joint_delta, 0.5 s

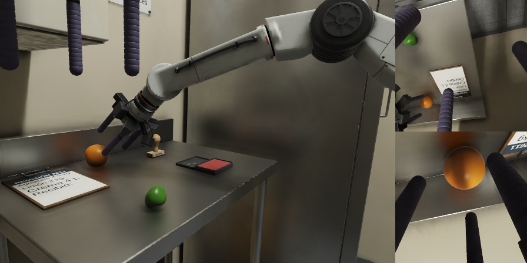R joints 125 -5 17 57 -16 -28 -9, 919 -44 78, 69 16 -71, -54 77 -35, 81. L joints 164 4 5 81 25 -99 35, 600 234 265, 0 0 -100, 0 100 0, 116. Torso joints 624. Camera 310 401 246, 56 -81 -17, -82 -58 4

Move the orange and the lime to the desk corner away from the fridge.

R491498506485502491496500
